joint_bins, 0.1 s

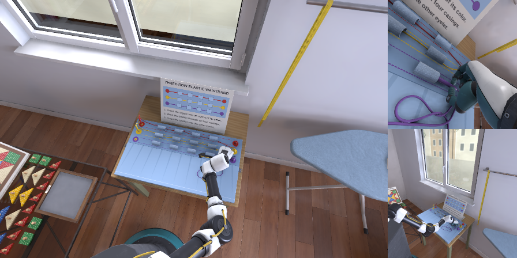R joints -1 50 66 25 -44 41, 353 -687 2, -8 -6 -99, 69 -72 -1, 0, tips 17 35 106, 20 55 108, 6 45 62, -10 43 56, -22 42 51. Torso joints 359. Base. Camera 46 -361 1118, 44 -21 -88, -44 -90 -1

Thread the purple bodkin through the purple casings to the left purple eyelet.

129 126 130 129 131 122 0 128 128 128 128 128 128 128 128 128 128 128 128 128 128 128 128 128 128 128
